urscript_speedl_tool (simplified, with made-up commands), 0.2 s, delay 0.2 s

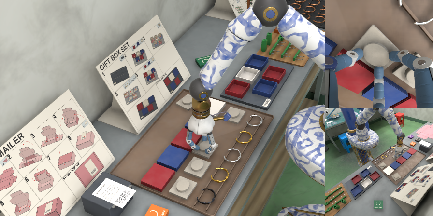R 68 1143 1179, 0 100 1, -33 1 -95, 38, tips 0 -39 147, 25 14 146, -12 7 147. Base. Camera 1172, -4 63 77, 100 6 0

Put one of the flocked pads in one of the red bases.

speedl(in_tool([0.003, -0.019, -0.100, 0.00, 0.00, 0.00]), a=5)
rq_move(216)
set_thumb([0.000, 0.000, 0.000])
set_index([0.000, 0.000, 0.000])
set_middle([0.000, 0.000, 0.000])
set_base([0.000, 0.000, 0.00])
